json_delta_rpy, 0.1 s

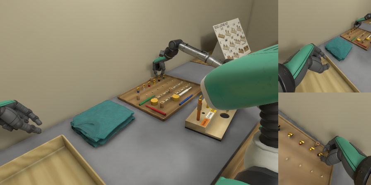R 801 -376 48, 0 0 -100, 100 7 0, 7, tips 15 32 124, 16 64 125, 6 43 73, -10 40 66, -21 39 60. L 615 342 191, -19 -54 -82, -94 35 -1, 11, tips 15 -28 125, 15 -65 125, 6 -44 74, -10 -40 66, -22 -39 60. Base. Camera 121 386 489, 66 -57 -48, -68 -73 -7

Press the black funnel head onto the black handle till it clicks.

{"right": {"position": {"x": 0.0, "y": -0.9, "z": -3.9}, "grip": 0.00, "thumb": {"thumb_x": 1.2, "thumb_y": 12.1, "thumb_z": -2.9}, "index": {"index_x": 1.2, "index_y": -10.6, "index_z": -2.4}, "middle": {"middle_x": 0.0, "middle_y": -0.9, "middle_z": -2.2}, "ring": {"ring_x": 0.0, "ring_y": -0.8, "ring_z": -1.3}}, "left": {"grip": 0.11}}
